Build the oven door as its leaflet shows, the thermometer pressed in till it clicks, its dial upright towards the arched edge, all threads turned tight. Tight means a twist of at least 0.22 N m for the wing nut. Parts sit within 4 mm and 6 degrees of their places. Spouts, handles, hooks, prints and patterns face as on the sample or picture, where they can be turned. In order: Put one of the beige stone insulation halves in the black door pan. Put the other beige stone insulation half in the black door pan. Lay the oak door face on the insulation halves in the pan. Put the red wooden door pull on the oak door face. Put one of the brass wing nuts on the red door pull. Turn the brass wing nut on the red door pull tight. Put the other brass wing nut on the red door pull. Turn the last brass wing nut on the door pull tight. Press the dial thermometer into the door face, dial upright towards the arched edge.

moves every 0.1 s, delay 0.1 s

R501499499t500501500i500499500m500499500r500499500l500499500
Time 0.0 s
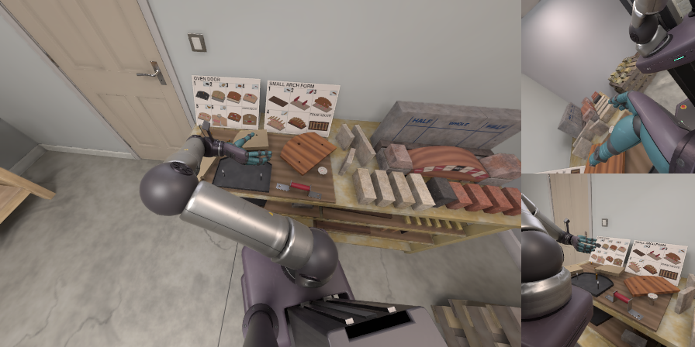C556 R501621367582511555555505417096t515488623i521606624m504606625r487607622l472604602e460570290

R501495499t500512501i500488501m500488500r500488500l500491505
R501489499t500511501i500486501l500492504
R502476499t500514501i500487501m500488500r500489500
R502462499t500513500i500488500m500488500r500488500l501489503
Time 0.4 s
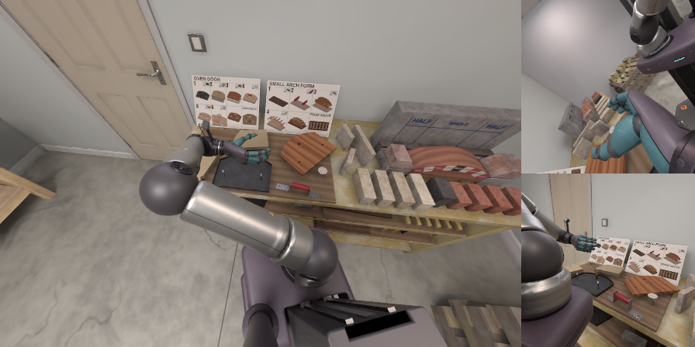C556 R501619367582511555555505417081t515499624i521593625m504595625r487596622l472596607e461570290

R502450499t500512500i500489500m500488500r500488500l500488502
R501445499t500501500i500497500m500493500r500493500l500496501e515475488
R501449499t501518498i500493499m500495499r500494500l500496499e513479489
R501460499t500504500i500497500m500496500e510485492
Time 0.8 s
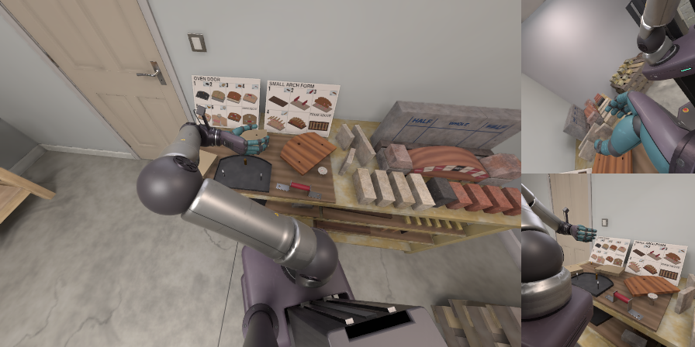C556 R501605367582512555555505417059t515509625i521583626m504584625r488584622l473585610e465562287

R501474499e506491495
R502486499
R502494499
hold
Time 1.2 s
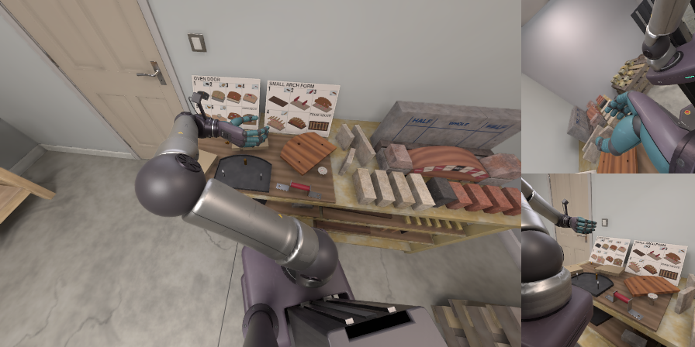C556 R501597367582512555555505417051t515514624i521580626m504580625r488581622l473582609e468558285

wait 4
R502499499
R503499498
hold
hold
hold
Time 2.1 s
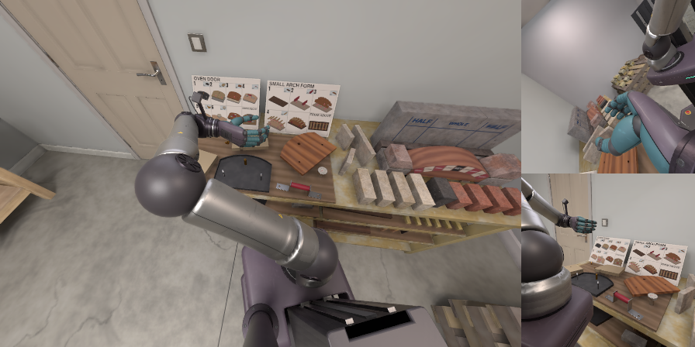C556 R501596367582511555555505417051t515514624i521580626m504580625r488581622l473582609e468558285

hold
R501499500
R501501502501500502500
R502505505502500504500
R502510510504499507500
R503516515506499511500
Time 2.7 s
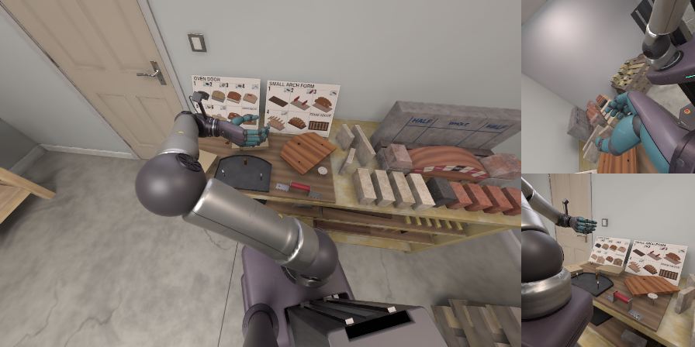C556 R501597368582512556555506417051t515514624i521580626m504580625r488581622l473582609e468558285

R502521520509499515500
R501526526512500518500
R500530531514501522500
R498534537517502526500
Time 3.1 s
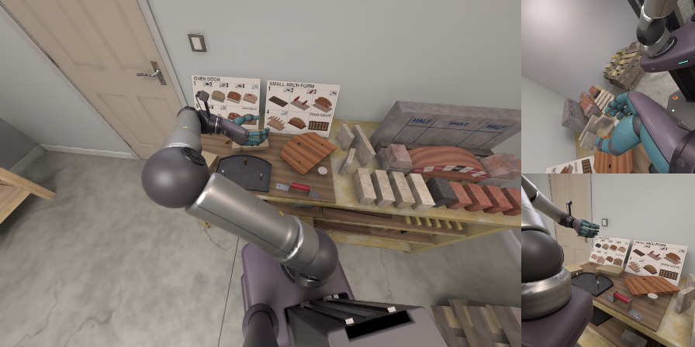C556 R502603373580518557554521418051t515514624i521580626m504580625r488580622l473582609e469558289

R495537542519503530500
R491540547522505534500
R487542552525507538500
R481543557527509543500
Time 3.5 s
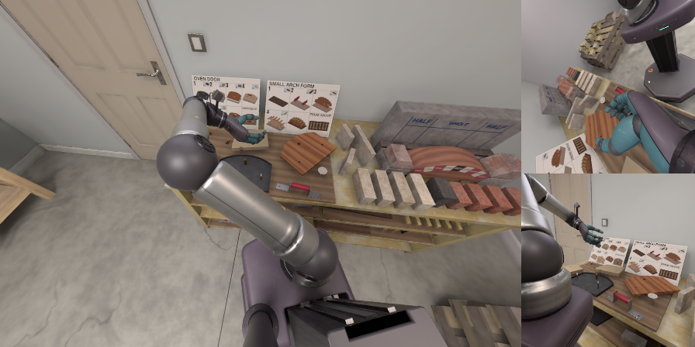C556 R500615386575530560541551424051t515514624i521580626m504580625r488580622l473582609e471559298

R474541561528511547500
R467537562528512550500
R461530561527513552500
R456522557525513553500
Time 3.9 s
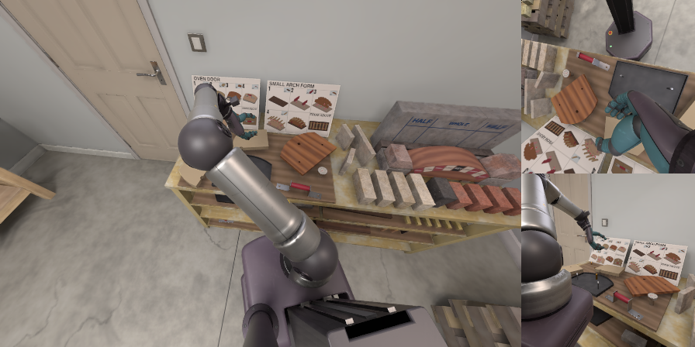C556 R492629405564545563500581442051t515514624i521580626m504580625r488580622l473582609e477560309

R453513553524513552500e525493520
R452504549524512551500e524492516
R453494545524513549500e522491511
R458485542525515547500e523489509
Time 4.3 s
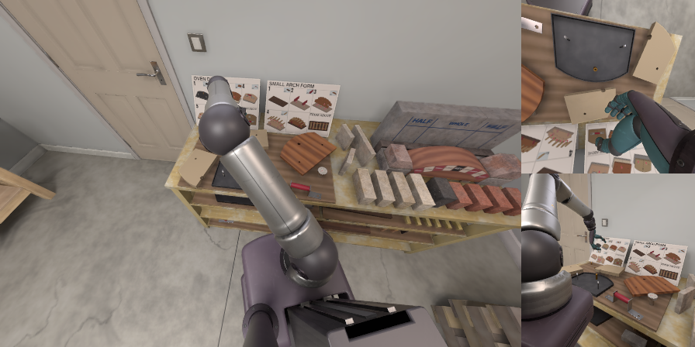C556 R477636423544558569447579468051t515514624i521580626m504580625r488580622l473582609e485558316

R466477539525517544500e523489506
R476471535526519540500e522489505
R486466532526521536500e520489503
R497463528526522530500e518490502
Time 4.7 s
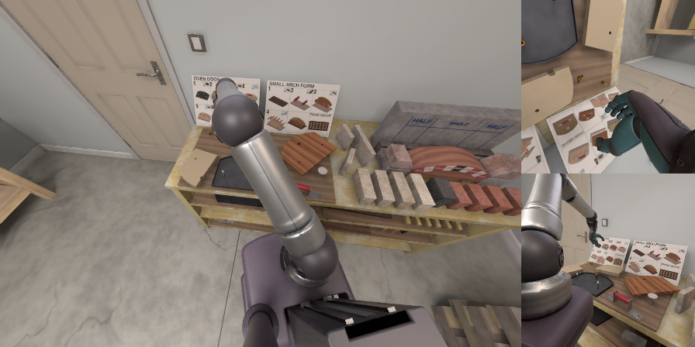C556 R464631436529556578412548498051t515514624i521580626m504580625r488580622l473582609e492555319

R505462524525524525500
R512462519525525519500e515492502
R516462513524526515500e514494503
R520463507523526512500e513495503
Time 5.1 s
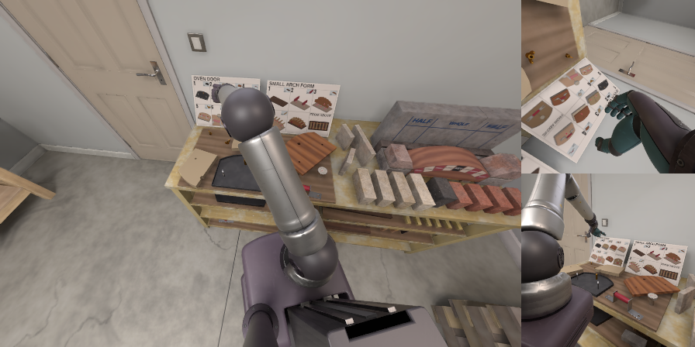C556 R463619445535543583406516531051t515514624i521580626m504580625r488580622l473582609e496552319

R522465501521527510500e511498504
R523468497519529511500e509501507
R525475494516532516500e509504512
R528485494511536524500e511510519
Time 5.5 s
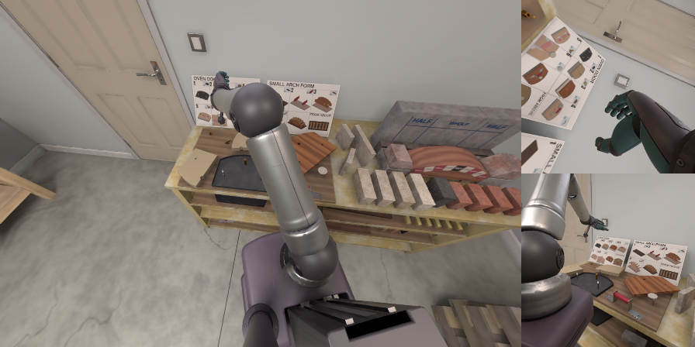C556 R470607447554529579419494558051t515514624i521580626m504580625r488580622l473582609e501550320

R531499496506540536500e515517527
R533514500501542546500e519524534
R535527504498543554500e524529539
R535535506495543558500e528533540
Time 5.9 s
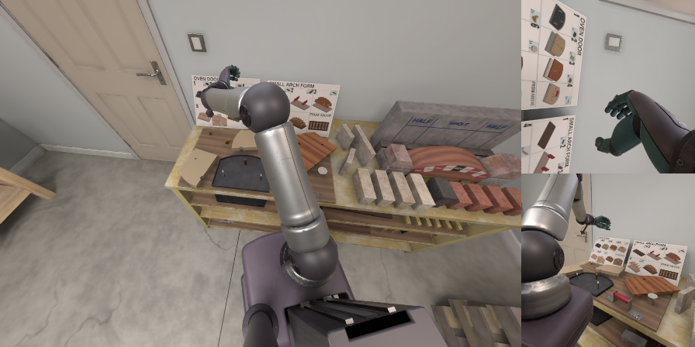C556 R479606445570545556455466583051t515514624i521580626m504580625r488580622l473582609e505554327

R536539506494544559500e531535539
R535539505492544558500e533535535
R535536502490544555500e534535532
R534533500489543552500e535534528
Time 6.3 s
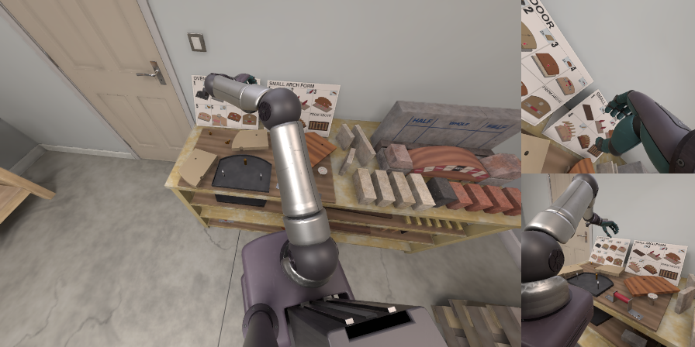C556 R489619446546586523522464591051t515514624i521580626m504580625r488580622l473582609e514564339

R534528499488542549500e535533524
R533524498487540546500e534532521
R532518497487538542500e533530518
R530514496486535539500
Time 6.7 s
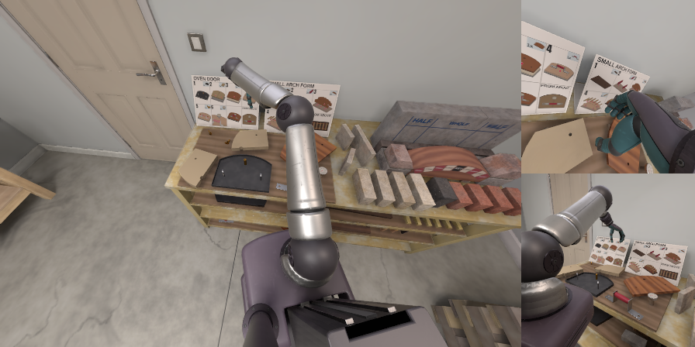C556 R497630445498600501571501570051t515514624i521579626m504580625r488580622l473582609e526574346

R528510496487532535500
R527507497487528531500
R525504497488524528500
R523502497490521524500
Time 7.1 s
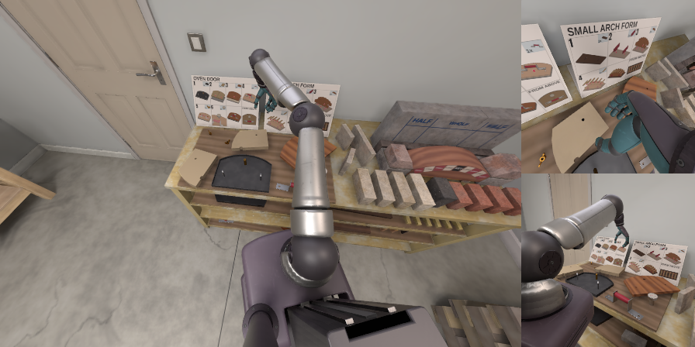C556 R504634444457590495583541538051t515514624i521580626m504580625r488580622l473582609e535582350

R520501497491517520500
R517500497493514516500
R513500497494510512500
R509499498496507509500
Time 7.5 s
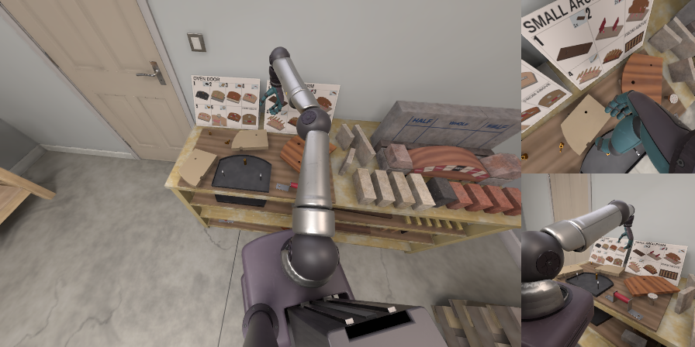C556 R510634444436577497576563515051t515514624i521580626m504580625r488580622l473582609e541586352

R506499498
hold
hold
hold
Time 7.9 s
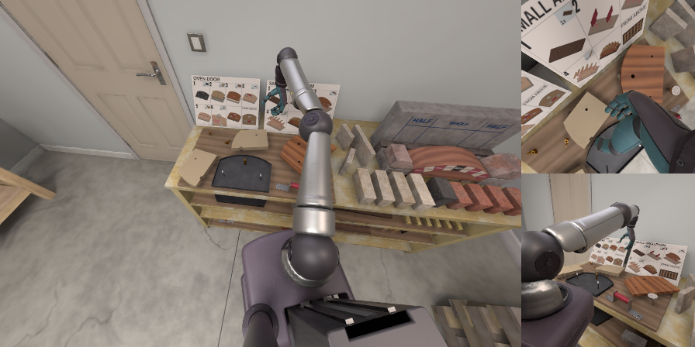C556 R512634444430572499571569509051t515514624i521580626m504580625r488580622l473582609e543588352

hold
hold
R499499498
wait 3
R500506498
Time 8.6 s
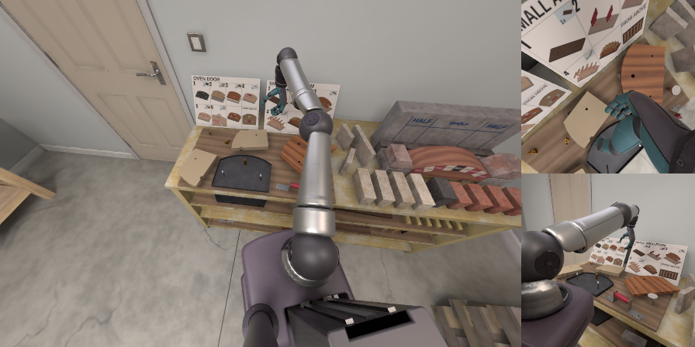C556 R511634443430572499571569509051t515514624i521580626m504580625r488580622l473582609e543588352

R500514498
R500528498
R500541498
R501550498
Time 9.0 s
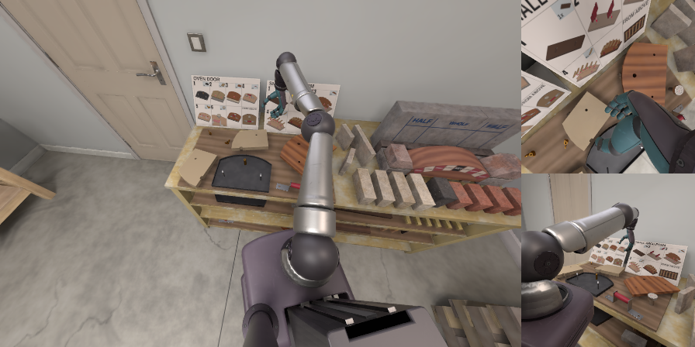C556 R511639443430572499571569509051t515514624i521580626m504580625r488580622l473582609e545589352

R500554498
R501556498
R500557498
R500557498501501500500
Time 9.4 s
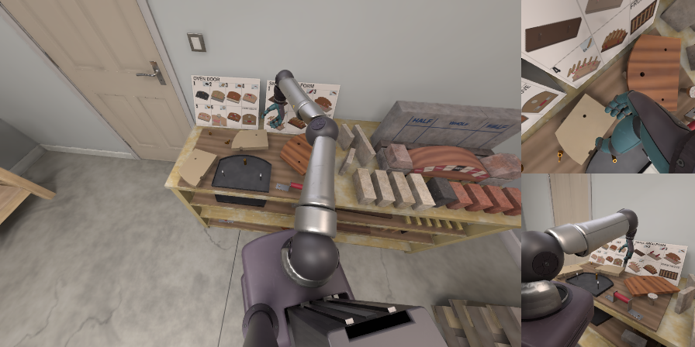C556 R511656443430572498571570509051t515514624i521580626m504580625r488580622l473582609e549594353

R500554498
R500543498
R500531498
R500518499
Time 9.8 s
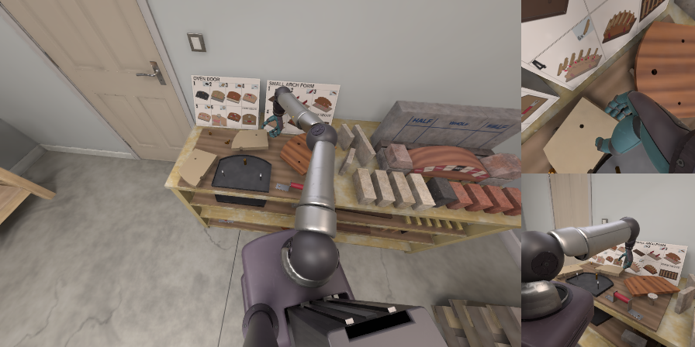C556 R511672443430572500571570508051t515514624i521580626m504580625r488580622l473582609e552602353

R500509499
R500504499
hold
hold
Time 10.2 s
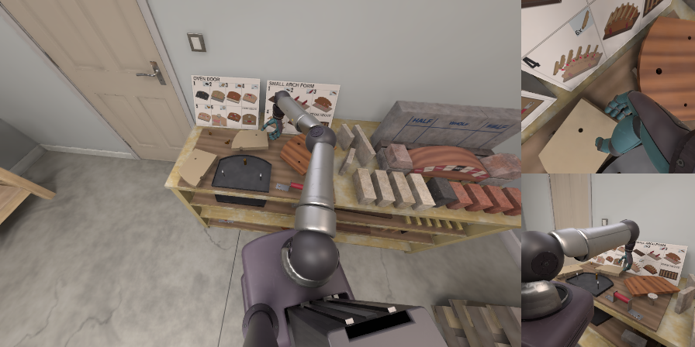C556 R511676443430572500571570509051t515514624i521580626m504580625r488580622l473582609e552604354

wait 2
R500503499
R499508499
R498517499
R497524498
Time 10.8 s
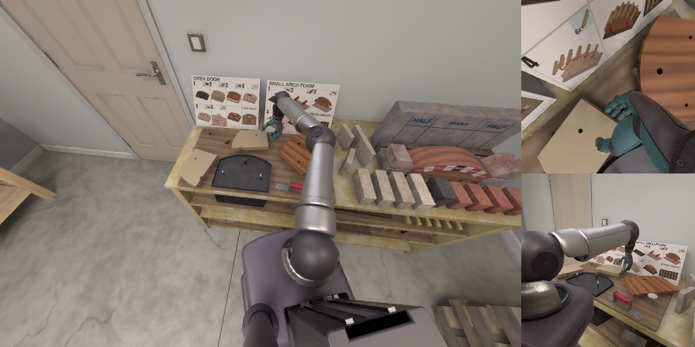C556 R511677443430572500571569508051t515514624i521580626m504580625r488580622l473582609e551605354

R497529498499499499500
R496530498
R493522499
R489512498
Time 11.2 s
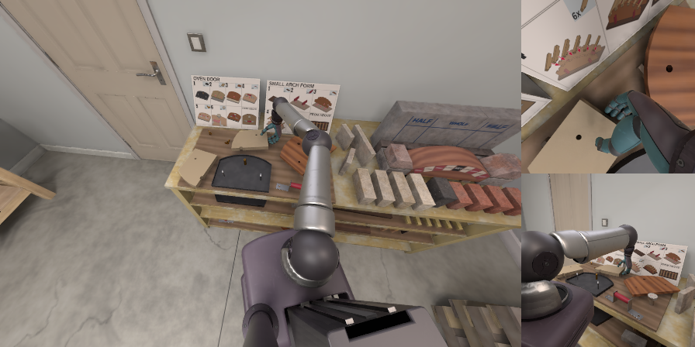C556 R510686443431572499572569508051t515514624i521580626m504580625r488580622l473582609e549610355

R486504498
R485501497
R487501498
R489501498
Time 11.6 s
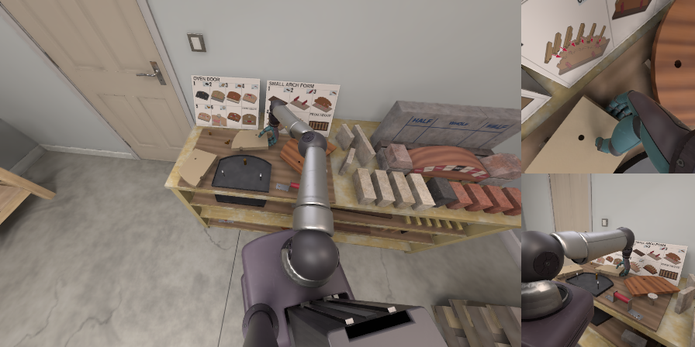C556 R507688443431573498572569508050t515514624i521580626m504579625r488580622l473582609e547612355

Rm500502500
hold
hold
Rm500503501
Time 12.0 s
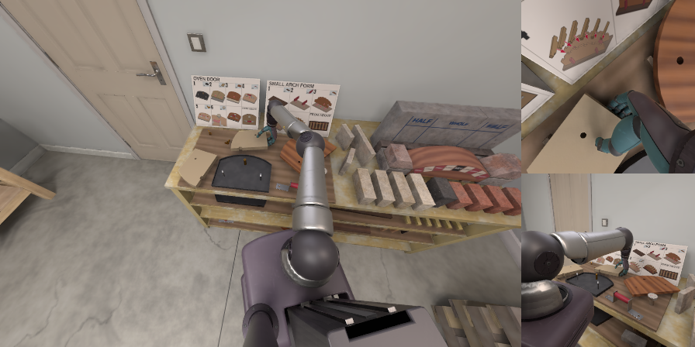C556 R504689443432573498573568508051t515514624i521581626m504579625r488580622l473582609e545612356

hold
Ri500498499
Rt500505500i500499500m500496501r500495500l500495500
Ri500500499m500495500
Rt500505500i500501500m500495500r500495500l500495500
Rt500504500i500501500m500494500r500501500l500501500
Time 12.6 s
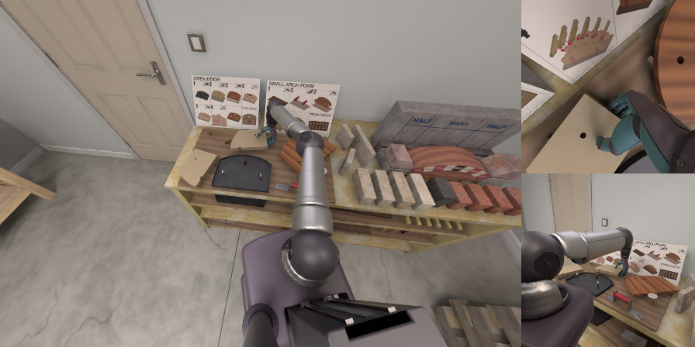C556 R504689443432573498573568508046t515517624i521580625m504576626r487578622l473579609e545612356

Rt500504500m500495500l500501500
Rt500504500m500499500
Rt500505499i500497500m500497499r500499500
Rt501519495i500489499m500493497r500497499l500499500
Rt503532489i499482497m500488496r500495499l500498500
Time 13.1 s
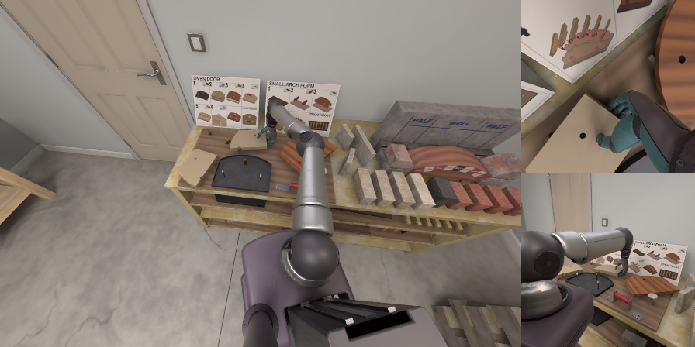C556 R504689443431572498572569508040t515521625i521579625m504573626r487578622l473579609e545612356

Rt503534487i499481496m500487495r500495499
R501499499t503535487i500481496m500486496r500495499l500497500
R500495499l500497500
R499489499m501487496r501496500l500497500
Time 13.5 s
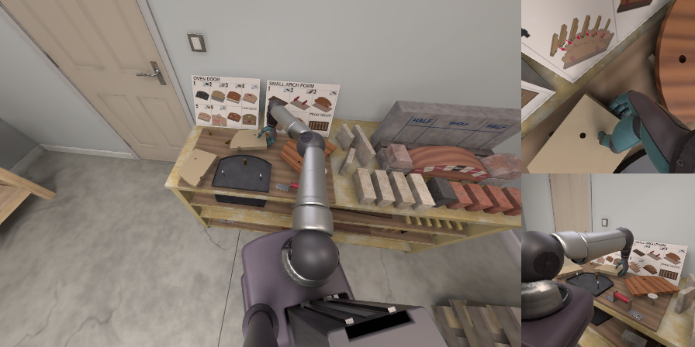C556 R504688443430571498571570508033t515525624i521575624m503571625r487575621l473578609e546612356

R498476499l500497500
R497465498
R496457498r500495499l500497500
R496453498t502530488i499482496m500484495r500495499l500496500
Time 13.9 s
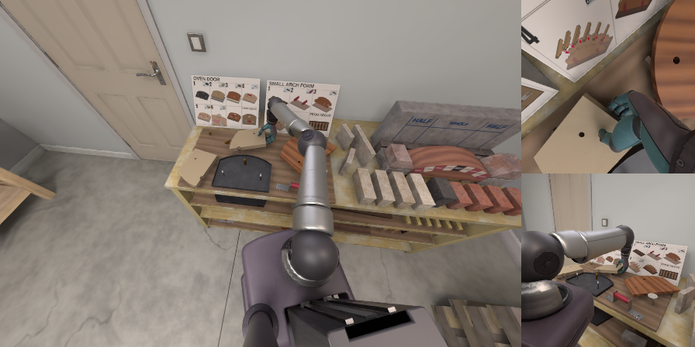C556 R503683443430571498571570508025t516530623i521571624m504569625r488572621l473575609e546609355

R495451498m500482494r500495499l500497500
R493450499i499480495l500498500
R491450498
R490450498t500528488r500498500l500498500
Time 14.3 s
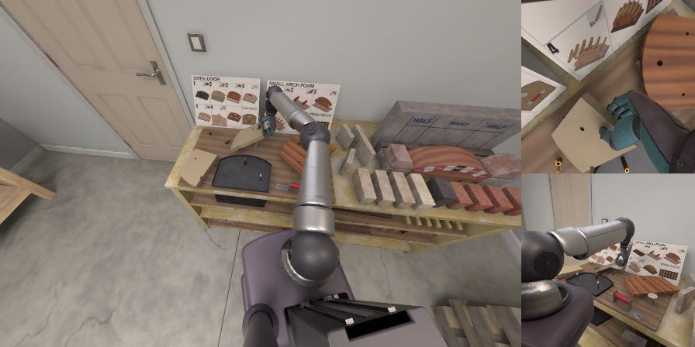C556 R502668442431572498572569508019t517533622i520569625m503566625r488567620l473571609e546601354

R494451498
R499453499
R503460499t501530487i500485496r500498500l500498500
R505469499
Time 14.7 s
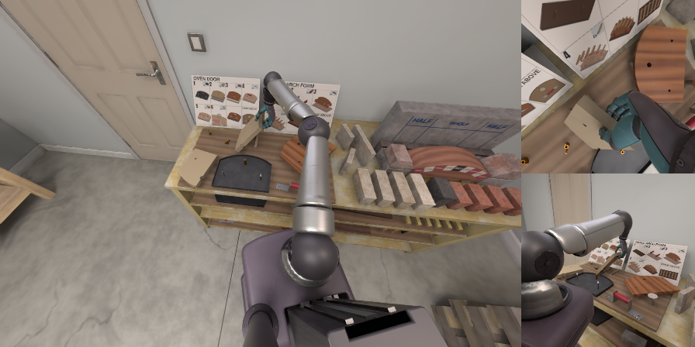C556 R500654442431573499573568508019t516532623i520567624m503565625r488565620l473570609e543594353

R504481498
hold
hold
hold
